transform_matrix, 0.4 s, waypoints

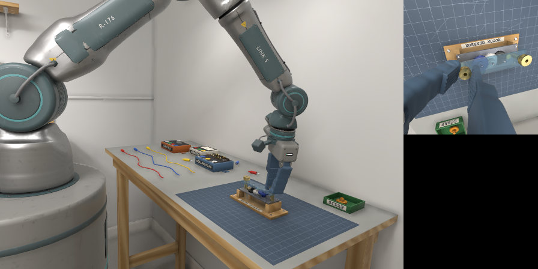R 598 -123 75, 6 17 -98, 38 91 18, 18. Base. Camera 35 -644 344, 52 84 -17, 85 -52 4
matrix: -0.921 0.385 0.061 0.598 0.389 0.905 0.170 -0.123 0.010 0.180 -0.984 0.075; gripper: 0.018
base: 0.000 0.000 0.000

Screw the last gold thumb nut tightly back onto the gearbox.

matrix: -0.205 0.964 0.167 0.603 0.979 0.201 0.044 -0.131 0.009 0.173 -0.985 0.074; gripper: 0.000
base: 0.000 -0.001 0.000
